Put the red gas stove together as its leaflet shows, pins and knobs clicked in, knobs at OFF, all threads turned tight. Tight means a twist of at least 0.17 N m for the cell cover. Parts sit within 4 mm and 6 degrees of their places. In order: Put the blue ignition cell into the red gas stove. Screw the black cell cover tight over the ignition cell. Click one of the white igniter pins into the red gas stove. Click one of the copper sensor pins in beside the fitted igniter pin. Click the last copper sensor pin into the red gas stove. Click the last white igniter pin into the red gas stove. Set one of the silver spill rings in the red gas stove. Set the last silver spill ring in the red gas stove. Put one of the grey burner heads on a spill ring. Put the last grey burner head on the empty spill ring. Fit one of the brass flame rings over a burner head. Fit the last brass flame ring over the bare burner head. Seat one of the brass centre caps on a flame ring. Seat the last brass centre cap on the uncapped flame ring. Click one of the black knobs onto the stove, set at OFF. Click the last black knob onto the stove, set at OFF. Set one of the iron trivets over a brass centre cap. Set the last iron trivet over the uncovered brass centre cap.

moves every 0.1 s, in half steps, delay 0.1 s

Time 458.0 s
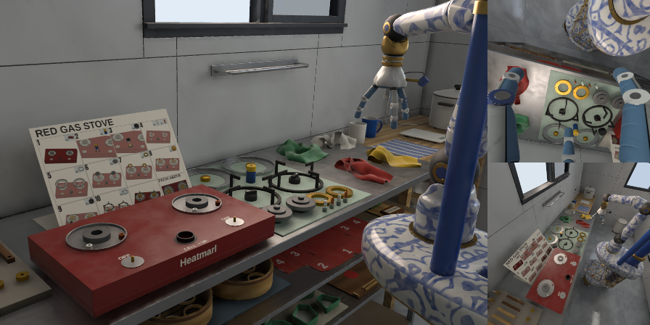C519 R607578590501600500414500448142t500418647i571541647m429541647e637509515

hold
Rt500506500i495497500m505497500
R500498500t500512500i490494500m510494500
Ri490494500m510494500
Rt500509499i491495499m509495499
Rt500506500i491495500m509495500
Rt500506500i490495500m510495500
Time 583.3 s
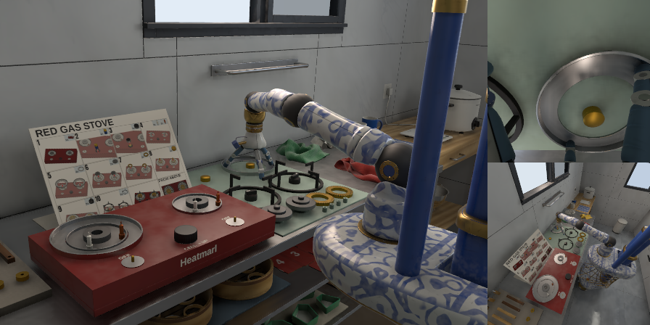C519 R512646656500600499472501596142t500391627i588555635m412555635e543574582

Ri517504483m483504485
Ri518504481m481504483
Ri520504479m480504481
Ri521504478m479504480
R500488500i521504476m478504478
R499472496i522504474m477505476
R497452484500492502500i522504474m476505475
R492438469500482502500i521502476m475505473
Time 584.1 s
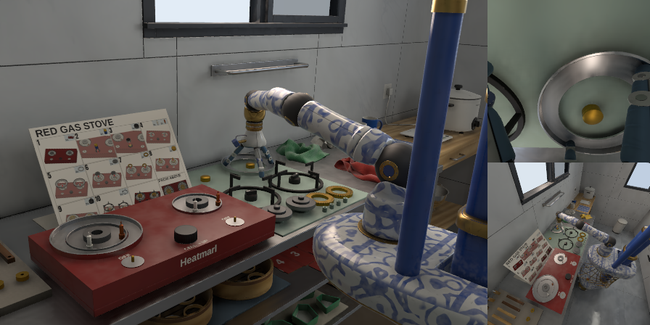C519 R512642655500600498471502596142t500391627i587556635m412555635e542570580

R488436443500472500500i520501477m474505471e473434440
R484442420500464500500i520501477m474505469
R479452402500462500500i520501477m473505469
R478462396500462500500i521501476m475504471
R477472394500462500500i522501476m476503472
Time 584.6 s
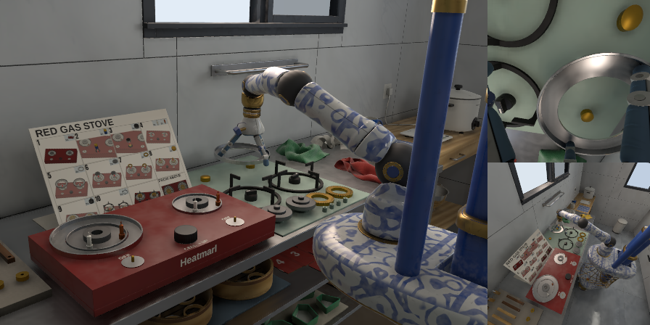C519 R507628635499600498444501583142t500391627i585555637m410555634e536550559

R477476392500460500500i523500475m477502473
R477478390500460500500i523500475m478502474
R477478392500462500500i524500474m479501475e512450419
R475478393500462500500i524500474m480501476e517456422
R475478393500462500500i524500474m480501477e524458429
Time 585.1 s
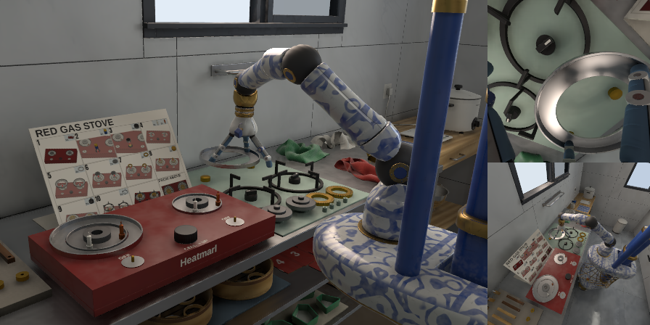C519 R501622606499600498418500557142t500391627i586552638m411552636e539535537

R477478394500462500500i523501474m480502476
R477478394500462500500i523503474m479503475
R475478393500462500500i522504474m478503474
R475478395500462502500i522504474m478504474
R477480392498462502500i522504474m478504474
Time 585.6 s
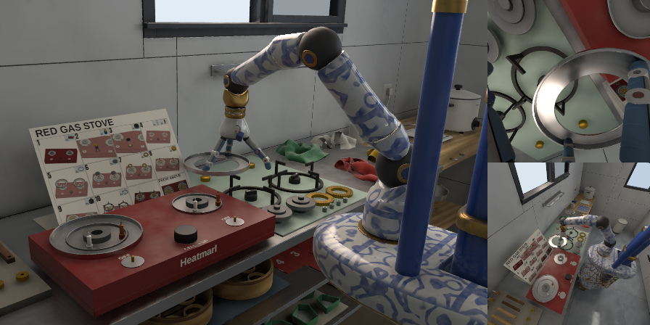C519 R495617577498600499403499524142t500391627i588549638m413549638e549524521

R477480392498462500500i521505474m478504474e531480460
R475484395500462500500i521505474m478504474e526486461
R476490397500462502500i521505474m479505474e525488467
R480502412498468502500i521505474m479505474
R486512433498478500500i521505474m479505474
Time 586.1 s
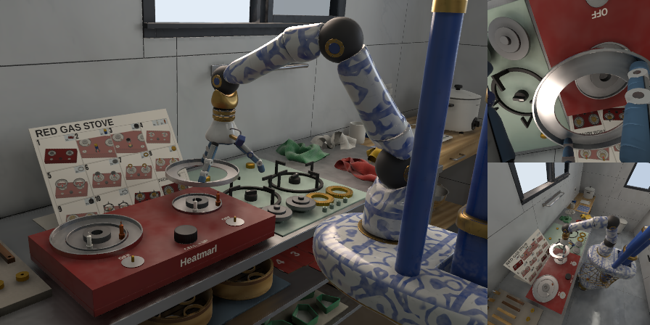C519 R489613549498600499401497488142t500391627i588549638m413549638e556521512

R491520461500488500500i521505474m479505474
R497522484i521506474m479505474
Ri521506474m479505474
R500502502i521506474m479505474
Ri521505474m479505474
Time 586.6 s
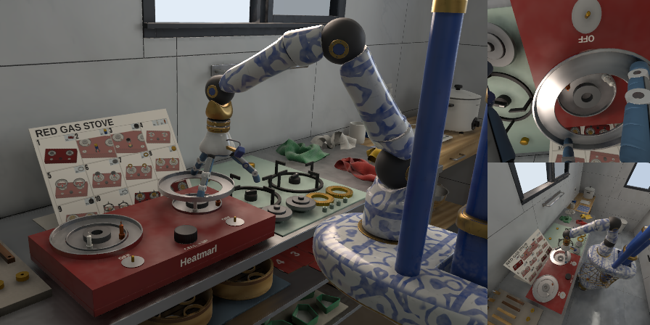C519 R487618542498600499402498480142t500391627i587549638m412550637e555521510

Ri521505474m479505475
Ri521505475m480505475
R503504504i521506475m480505475
R505510503i521506475m480505475
R505514503i521506474m480505475
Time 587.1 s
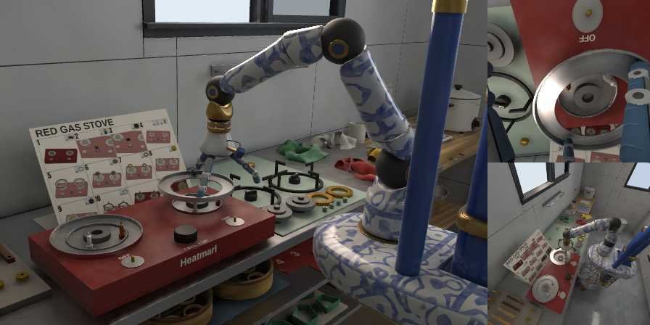C519 R488619542498600499402498480142t500391627i587550638m412550637e555522511

R502518502i521505474m480505475
R500522500i521505474m480505475
R500526500i521505474m480505475
R502526500i521505474m480505475
R502524500i521505474m480505475
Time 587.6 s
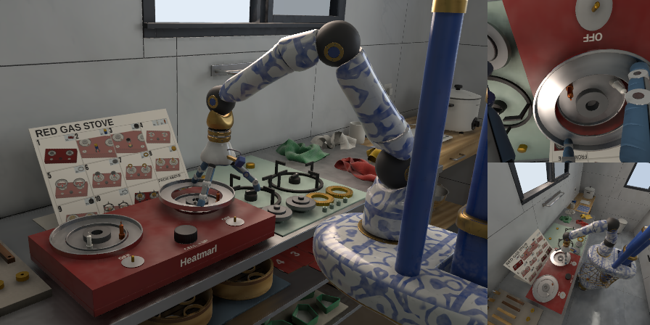C519 R488626542498600499402498480142t500391627i587550638m412550637e552523511

R502522500i521505474m480505475
R500518500i521505474m480505475
R500512500i521505474m480505475
R500506500i521505474m480506475
Ri521505474m480506475
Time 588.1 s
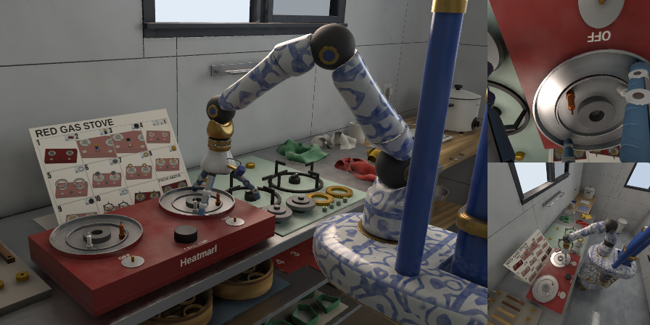C519 R488630542498600498402498480142t500391627i587550638m412550637e550525511

Ri521505475m480505475
Ri521505475m480505475
Ri521505475m480505475
Rt500503502i513503485m488503486
Rt500509507i502500495m498499495
Rt500503502i504502495m496501495
R500496500t500515508i484490508m516490508
Rt500534514i454473515m546473515
R500496500t500550514i432461509m568461509
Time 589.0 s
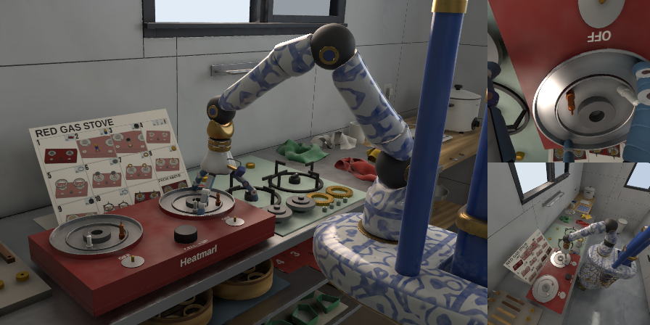C519 R488630542498600498402497480142t500401634i583548639m417548639e550524511

R502498500t500494499i507505495m493504495
R500506500t500480493i519514488m480514488
R500506500t500469490i529522483m469523483e492508491
R500488500t500489495i517512488m482513488
R502474500t500499499i503503498m497502498
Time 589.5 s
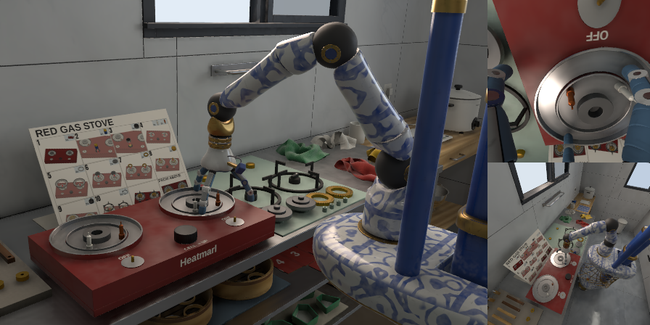C519 R488628542497600498402497480142t500402637i586549635m413550635e552524510

R500482502i497499502m504498502
Ri496497503m505497503
Rm503498502
hold
R502498500t500504502i498499502m501499501
R504494501t500509506i493496506m506497505
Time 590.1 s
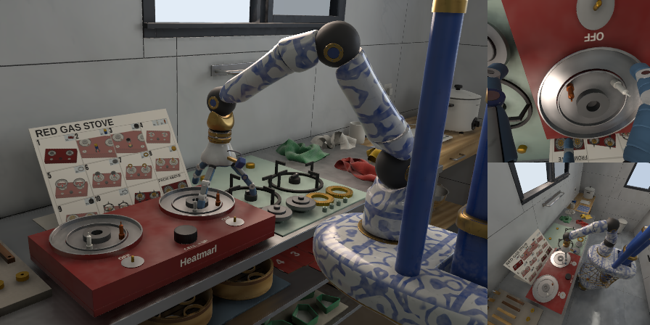C519 R488625542498600498402497480142t500402636i585549636m415549636e552523510

R511488502500498500500t500512508i490494508m510495508
R523486506500496498500t500510507i489494508m509495508
R536488510500496498500t500509505i489494506m510494507
R549490514500496498500t500508503i489494504m511493505
R560492518500496498500t500507502i490494502m512493503
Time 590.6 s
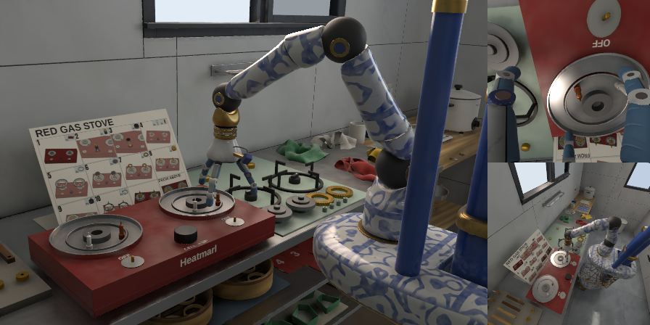C519 R494622544498600498403498478142t500416646i572542645m426543645e559519512

R562494519500496498500t500506501i491495501m510494501
R562498519t500504500i489494500m510494500
R562500517502496498500t500505500i490494500m509495500
R562500517502496498500t500508500i490494500m509495500
R564502517500496498500t500510500i496498500m509495500
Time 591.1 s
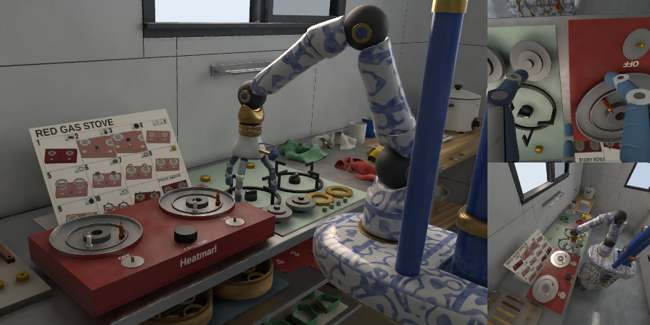C519 R511621549499600498403499474122t500426647i557533647m442533647e572513517

R562506517500496498500t500509500i496498500m503498500
R560512518t500508500i497498500m503498500
R556518517500498498500t500508500m502499500
R541526511t500509500i484490499m517490499
R523530506t500498500i499499500m501499500
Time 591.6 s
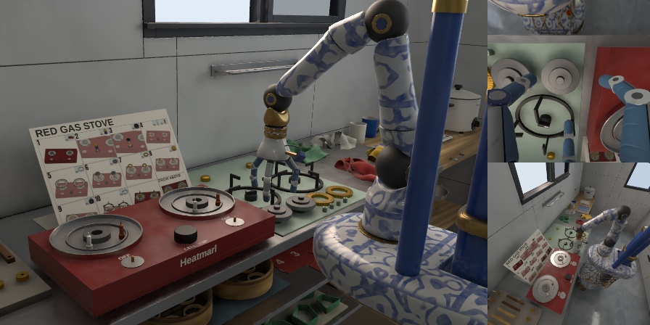C519 R527625554500600498404499471103t500440647i551529647m449529647e580511522

R511526504502500498500t500501500
R504518501t500500499m493504500
R500510500
hold
hold
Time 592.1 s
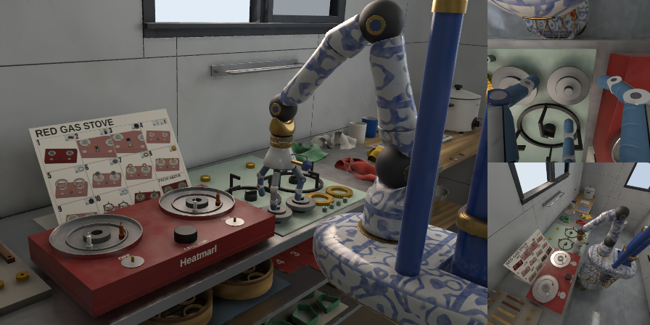C519 R529630554501600498404500471099t500442646i550528647m450528647e577511521

hold
R500504500e492502491
R500512502502500500500
R500524502
R500532502
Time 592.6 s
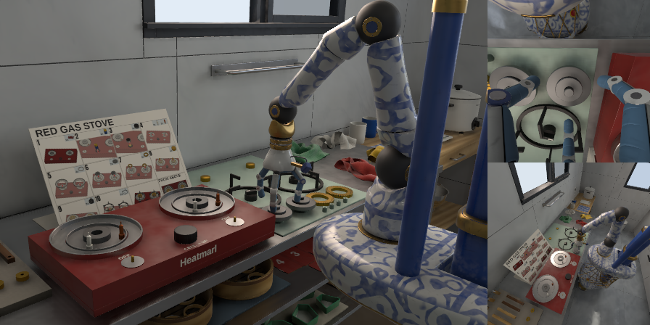C519 R529633555501600499404501471099t500442646i550528647m450529647e574512520

R500534500
R502528500
R502520500
R500514500
hold
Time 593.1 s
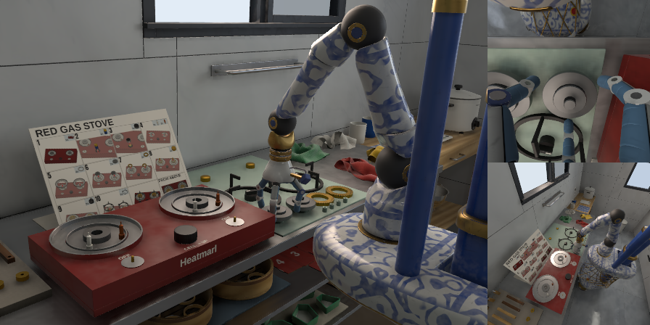C519 R529640554501600499404500471099t500442646i550528647m450529647e567515519

hold
hold
Rt500507500i496498500m504498500
hold
Ri496498500m504498500
Ri496498500m504498500
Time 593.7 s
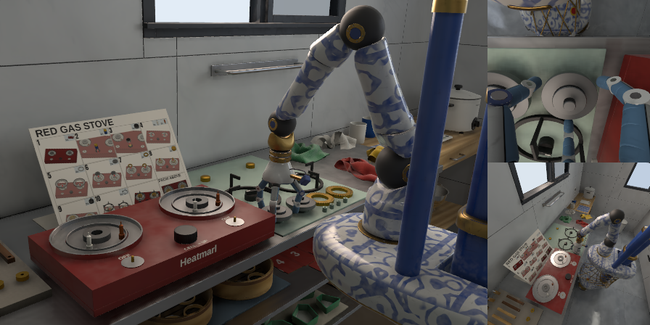C519 R529640554501600499404500471091t500448646i547527647m453527647e567515520

Rt500504500i496498500m504498500
Rt500504500i496498500m504498500
Rt500505500i496498500m504498500
Rt500500501i499500500m501500500
Rt500506499i492495499m508495499
Rt500512498i484490497m516490497
Rt500517497i478487496m522487496
Rm521488496
R500492500
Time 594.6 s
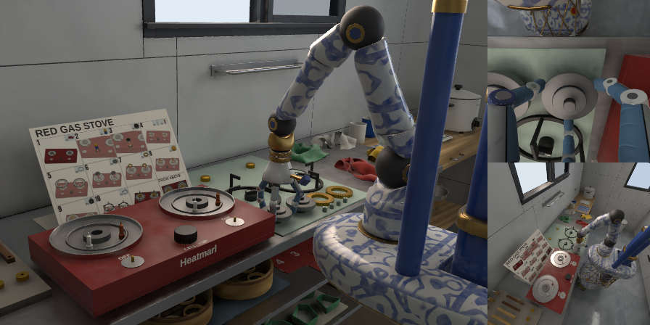C519 R529640554501600499404500471081t500452646i543525646m458524646e567515519

R500482500m520489496
R498464498500498500500
R491444495500494500500
R478432488500488500500
R457428477500484500500
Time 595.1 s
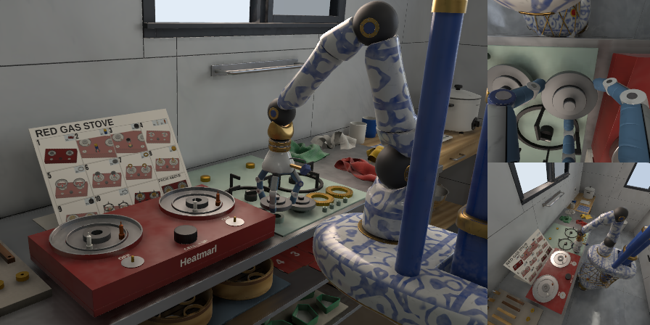C519 R527628553501600499406500467081t500452646i543525646m458524646e577512520

R439432468500482500500
R426446462498482500500
R417460458498482500500
R413472455500482500500e447518465
R412480453500482500500
